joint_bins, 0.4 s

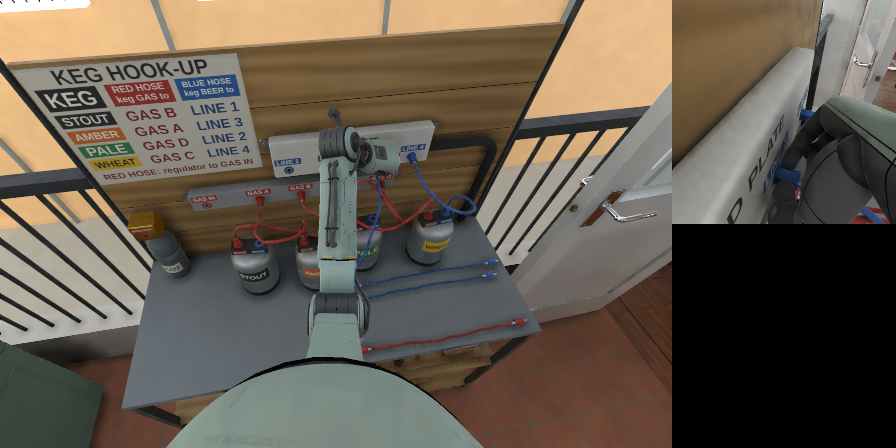R joints 6 35 91 -30 -88 79, 786 -168 362, 52 5 -85, 11 -99 1, 4, tips 20 40 129, 24 71 130, 8 54 75, -14 51 67. Torso joints 698. Base. Camera 104 -8 953, 63 -5 -78, -9 -100 0

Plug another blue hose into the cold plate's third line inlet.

131 124 137 132 126 121 0 128 128 128 128 128 128 128 128 128 128 128 128 128 128 128 128
